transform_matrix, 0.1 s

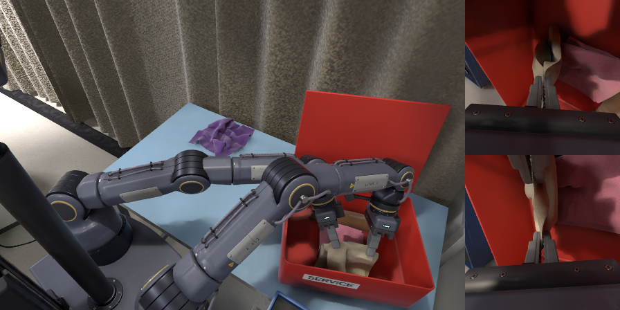R 505 -478 112, -43 -22 -88, 79 39 -48, 4. L 463 -397 115, -19 -60 -77, 79 37 -48, 3. Base. Camera -22 -437 868, 53 45 -72, 65 -76 0
right matrix: -0.443 0.785 -0.433 0.505 0.897 0.387 -0.216 -0.478 -0.002 -0.483 -0.875 0.112; gripper: 0.004
left matrix: -0.581 0.792 -0.187 0.463 0.703 0.373 -0.605 -0.397 -0.409 -0.483 -0.774 0.115; gripper: 0.003
base: 0.000 0.000 0.000

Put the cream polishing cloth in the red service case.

right matrix: -0.443 0.795 -0.414 0.517 0.897 0.394 -0.203 -0.472 0.001 -0.461 -0.887 0.103; gripper: 0.002
left matrix: -0.572 0.802 -0.170 0.476 0.709 0.380 -0.594 -0.389 -0.411 -0.461 -0.786 0.106; gripper: 0.001
